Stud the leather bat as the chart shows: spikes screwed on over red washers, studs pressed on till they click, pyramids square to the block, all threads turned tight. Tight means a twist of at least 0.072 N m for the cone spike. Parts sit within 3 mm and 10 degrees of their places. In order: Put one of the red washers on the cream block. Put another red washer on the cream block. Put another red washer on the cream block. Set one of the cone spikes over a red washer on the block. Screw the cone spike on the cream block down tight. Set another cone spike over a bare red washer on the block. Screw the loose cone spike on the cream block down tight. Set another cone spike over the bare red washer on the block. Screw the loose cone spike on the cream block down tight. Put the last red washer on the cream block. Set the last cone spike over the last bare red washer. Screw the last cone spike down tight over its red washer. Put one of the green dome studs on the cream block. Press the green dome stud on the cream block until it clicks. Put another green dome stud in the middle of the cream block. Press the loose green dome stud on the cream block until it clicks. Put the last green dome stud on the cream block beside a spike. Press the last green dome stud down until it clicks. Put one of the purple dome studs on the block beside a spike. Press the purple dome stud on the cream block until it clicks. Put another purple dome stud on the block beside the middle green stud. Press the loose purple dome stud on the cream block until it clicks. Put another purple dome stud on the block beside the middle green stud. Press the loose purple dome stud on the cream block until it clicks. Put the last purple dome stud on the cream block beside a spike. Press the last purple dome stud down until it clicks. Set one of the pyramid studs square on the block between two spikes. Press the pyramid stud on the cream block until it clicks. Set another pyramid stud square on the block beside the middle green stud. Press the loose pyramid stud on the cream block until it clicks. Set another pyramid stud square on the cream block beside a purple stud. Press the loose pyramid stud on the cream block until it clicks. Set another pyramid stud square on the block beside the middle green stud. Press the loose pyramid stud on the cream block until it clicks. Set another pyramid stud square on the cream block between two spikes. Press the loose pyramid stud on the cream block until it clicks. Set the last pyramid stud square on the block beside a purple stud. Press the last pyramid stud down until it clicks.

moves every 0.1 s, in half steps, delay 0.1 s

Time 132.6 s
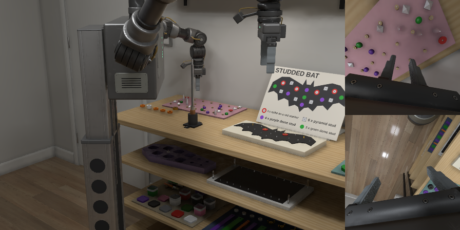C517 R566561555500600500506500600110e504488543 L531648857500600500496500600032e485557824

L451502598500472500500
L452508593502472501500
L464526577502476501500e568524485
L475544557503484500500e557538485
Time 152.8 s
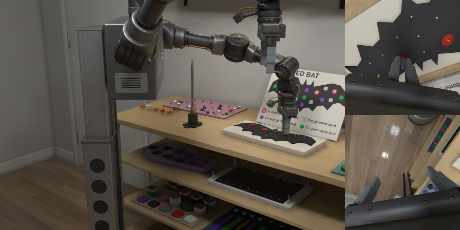C517 R566561555500600500506500600110e504488543 L621662699500600500489500599013e568570720

L500504500500592500500
L500504500500612500500
L500504500500612500500
L502504501500614500500e502490501
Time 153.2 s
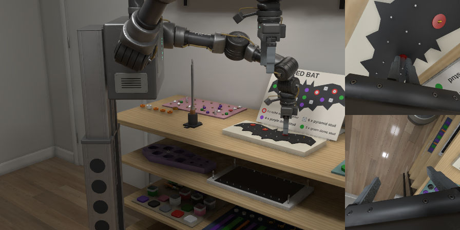C517 R565561555500600500506500600110e504488543 L621662699500600500558500582013e569566721

L502504501500614500500e500498500
L502504501500612500500e498504499
L502504501500612500500
L502504501500612500500e497500500
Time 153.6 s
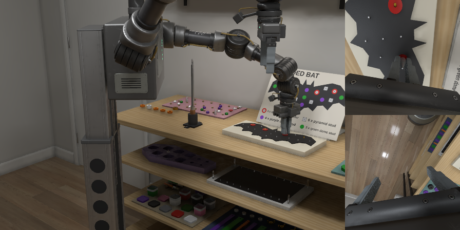C517 R565561555500600500506500600110e504488543 L621662699500600500599500513013e569565721

L502504501500612500500e496504502
L502502501500612500500e499504502
L502502501500614500500e499502502
L502502501500612500500e500502500
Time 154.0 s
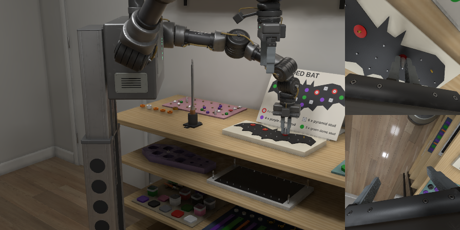C517 R566561555500600500506500600110e504488543 L621662699500600500577500436013e569566721

L503502500500612500500e500502497
L503502500500612500500e500502497
L503502500498612499500e502504501
L503502500498614499500
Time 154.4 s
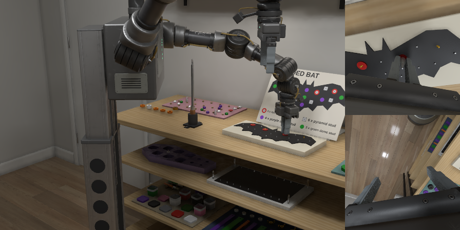C517 R565561555500600500506500600110e504488543 L621662699500600500517500401013e569566721

L503502500500612500500e497500500
L503502500500612500500
L503502500500612500500e500504500
L503502500500614500500e500506497
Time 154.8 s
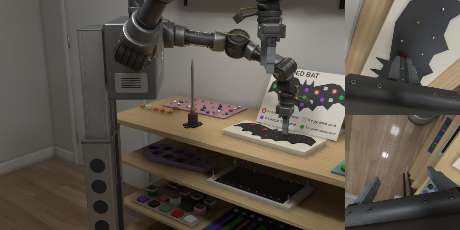C517 R565561555500600500506500600110e504488543 L621662699500600501432500427013e569565721

L503502500500612500500e497504500
L503502500498612499500e500500503
L503502500497614500500
L503502500500612500500e504490498
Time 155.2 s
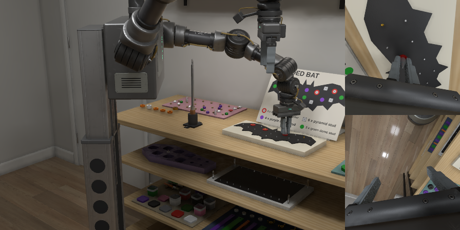C517 R566561555500600500506500600110e504487543 L621662699500600500400500501013e569565721

L501502498500604500510
L501502498500566500509
hold
hold
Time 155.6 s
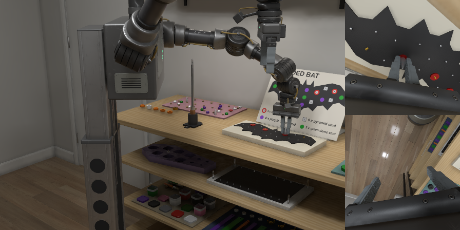C517 R566561555500600500506500600110e504488543 L621662699500600500413500549021e569563721

hold
L499498502500500500500
hold
L502500501
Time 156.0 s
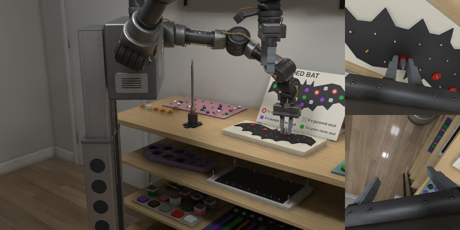C517 R566561555500600500506500600110e504488543 L621662699500600500413500549022e569563721

hold
hold
L498500499500456500500
L498500499500414500500
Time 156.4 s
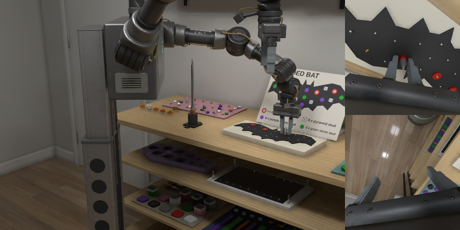C517 R566561555500600500506500600110e504488543 L621662698500600500408500538022e569564721

L499500502500396500500
L499500502500394500500
L500500500500394500500
L500500500500394500500
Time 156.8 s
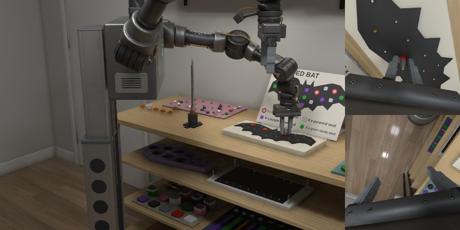C517 R566561555500600500506500600110e504488543 L621662699500600500407500463022e569568721

L500500500500394500500
L500500500500394500500
L500500500500396500500
L500500500502396501500
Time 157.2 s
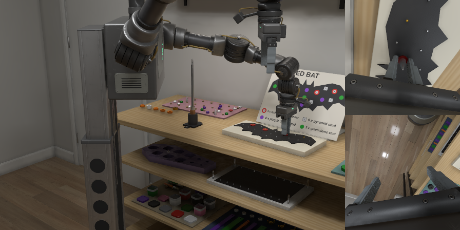C517 R566561555500600500506500600110e504488543 L621662699500600500460500409022e568572720

L499500502502394501500e498502490
L498500499500396500500
L499498502500396500500e502498507
L499500502500394500500e503498503
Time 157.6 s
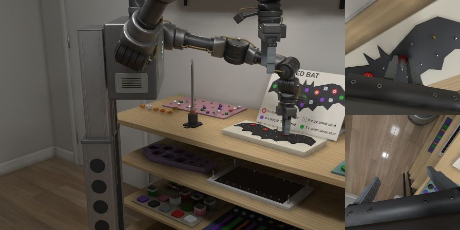C517 R566561555500600500506500600110e504488543 L621662698500600500535500406022e568573718

L502498501500394500500e502496501
L500500500500394500500e501502498
L500500500500394500500e501502498
L500500500502394501500e498496499
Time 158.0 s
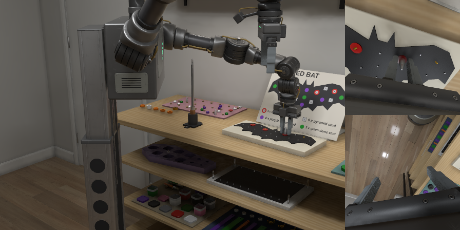C517 R566561555500600500506500600110e504488543 L621662699500600500586500449022e568572719

L500500500500394500500
L500500500500394500500e498500499
L499500502500394500500
L500498500500394500500e500500497
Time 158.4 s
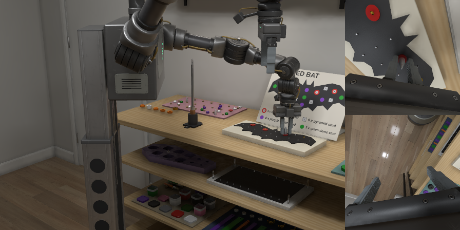C517 R566561555500600500506500600110e504488543 L622662699500600500597500525022e568572718

L497500500500396500500e503502503
L499500502500394500500e503500503
L499500502500394500500e503500500
L500500500500394500500e501498498
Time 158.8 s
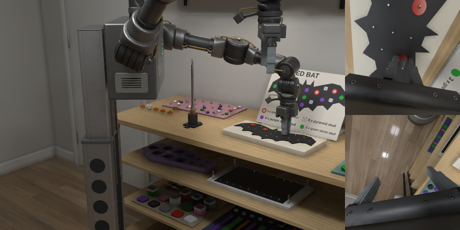C517 R566561555500600500506500600110e504488543 L621662699500600500552500585022e568573719

L500498500500394500500e501496498
L500500500500402500500
L500500500500438500500
hold
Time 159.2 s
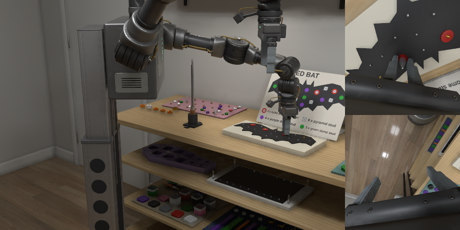C517 R566561555500600500506500600110e504488543 L621662699500600500480500598022e567573717

hold
L500500500500500500478
hold
hold
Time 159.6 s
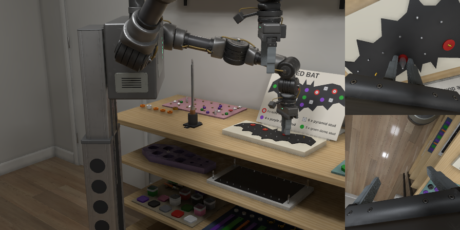C517 R566561555500600500506500600110e504488543 L621662699500600500478500597013e567573717

hold
L498500499500508500500
L498500499500544500500
L498500499500582500500e506484518
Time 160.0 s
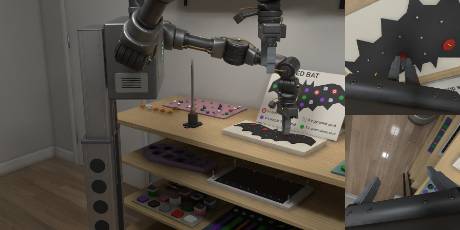C517 R566561555500600500506500600110e504488543 L621662699500600500490500600013e567573718

L498500499500602500500
L500500500499604502500
L499500502500604500500
L499500502500606500500
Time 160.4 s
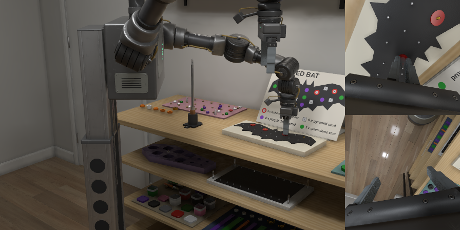C517 R566561555500600500506500600110e504488543 L621662698500600500562500578013e569569720

L499500502500606500500
L500500503500606500500
L500500503500604500500e501492498
L500500503501606498500e500500500
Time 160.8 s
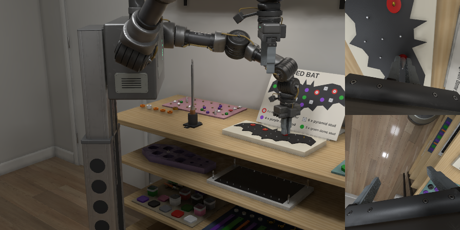C517 R566561555500600500506500600110e504488543 L621662698500600499598500522013e569566721

L502500504501606498500e499502502
L503498503500606500500e498504496
L503498503500604500500
L503498503501606498500e500498500
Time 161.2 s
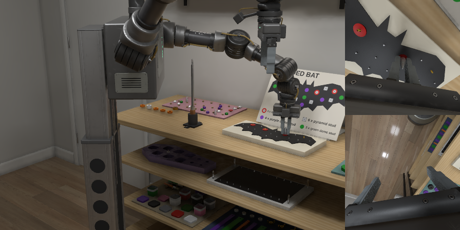C517 R566561555500600500506500600110e504488543 L621662698499600500585501447013e569566721

L503498503500606497500
L504498501498604499500e500500503
L504498501500606500500e500504494
L504498501500606497500e501506498
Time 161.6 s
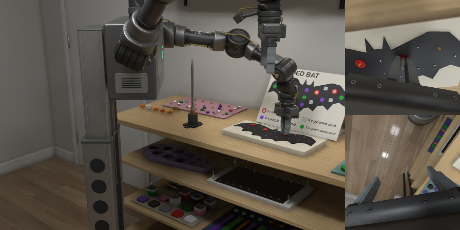C517 R566561555500600500506500600110e504488543 L621662699499600500524500403013e569566721

L504498501500606497500
L506498500498604499500e500498500
L506498500500604500500e500502497
L506498500498604499500e500500503
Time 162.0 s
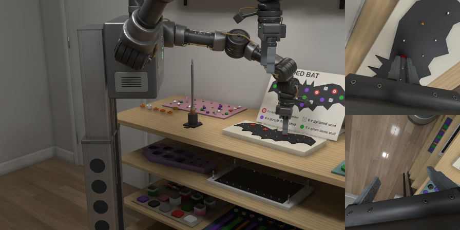C517 R566561555500600500506500600110e504488543 L621662699499600500449500414013e569566721

L504498498498606499500e502498501
L504498498498606499500e500500500
L504498498498606499500e500504500
L503498497498606499500
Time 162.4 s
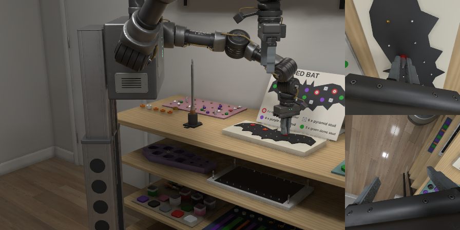C517 R566561555500600500506500600110e504488543 L621662699500600500403500474013e569566721

L503498497498606499500
L503498497500598500510
L501498498500562500509
hold
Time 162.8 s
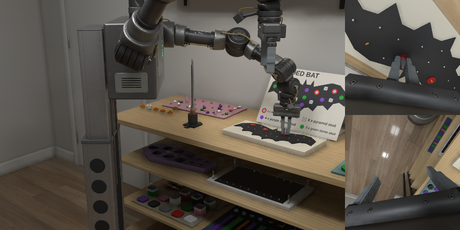C517 R566561555500600500506500600110e504488543 L621662699500600500411500545018e569563720

L500500500
L500500500500500500500
hold
hold
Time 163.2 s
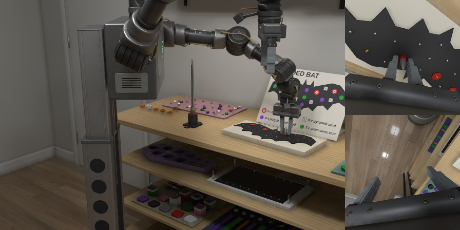C517 R566561555500600500506500600110e504488543 L621662699500600500413500549022e569562720

hold
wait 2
L500500500500456500500
L500500500500414500500
L499500502500394500500
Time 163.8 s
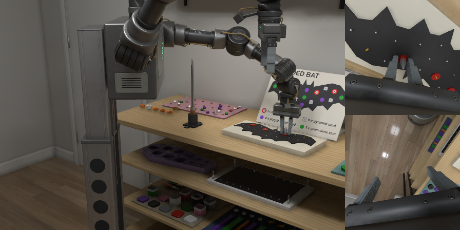C517 R566561555500600500506500600110e504488543 L621662699500600500402500521022e569564720

L500500500500394500500
L500500500500394500500
L498500499500396500500
L500500500500396500500
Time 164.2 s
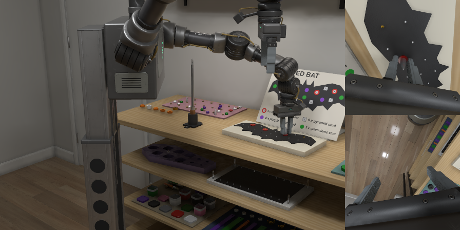C517 R566561555500600500506500600110e504488543 L621662699500600500416500446022e568569720

L500500500500394500500
L497500500500396500500
L499500502502394501500
L500500503502394501500e496506489
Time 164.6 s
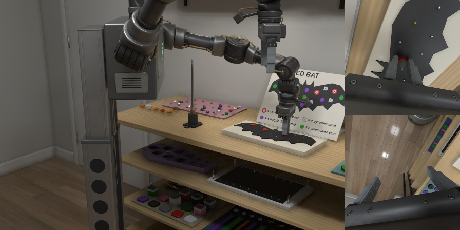C517 R566561555500600500506500600110e504488543 L621662699500600500479500402022e568572718

L500500497500396500500
L500498500501396498500e502498507
L499500502500394500500e502498504
L500500503500396500500e502498501
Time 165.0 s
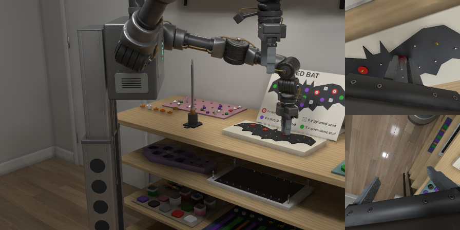C517 R566561555500600500506500600110e504488543 L621662699500600500544500410022e568572719

L500500500500396500500e501498498
L500498497500396500500e501498498
L498498499500394500500e503500500
L499500502500394500500e502502501
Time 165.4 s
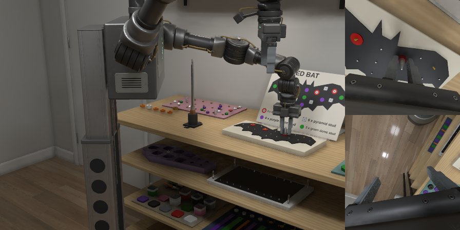C517 R566561555500600500506500600110e504488543 L621662698500600500597500477022e568572719

L499500502500394500500e502502501
L500500500500394500500e500500497
L500500500500396500500e501498498
L500500500500394500500e501498498
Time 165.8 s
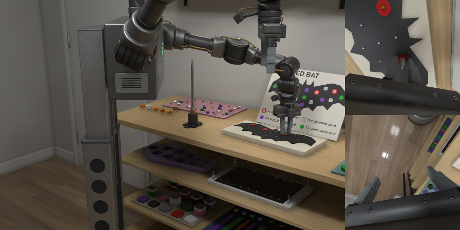C517 R566561555500600500506500600110e504488543 L621662699500600500590500543022e568572718

L499500502500394500500e502500501
L500498500500396500500e498500499
L500500500500396500500e498500499
L500500500500394500500
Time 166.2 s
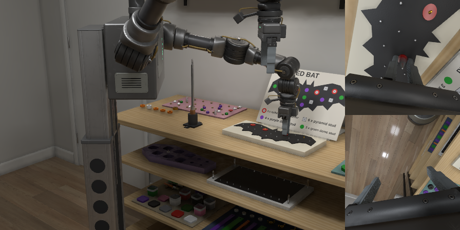C517 R566561555500600500506500600110e504488543 L621662699500600500535500594022e568572718

L500500500500402500500e498500499
L497500500500436500500
hold
hold
